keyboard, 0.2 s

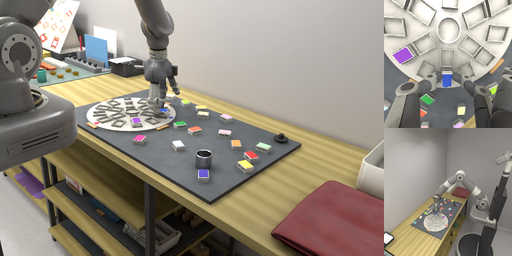R -95 437 1133, 2 100 6, 23 -6 97, 21, tips 0 -25 176, 30 124 158, 0 19 179, -30 124 158. Base. Camera 492, 2 41 91, 100 -4 0

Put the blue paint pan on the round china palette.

> a1 f5 x15
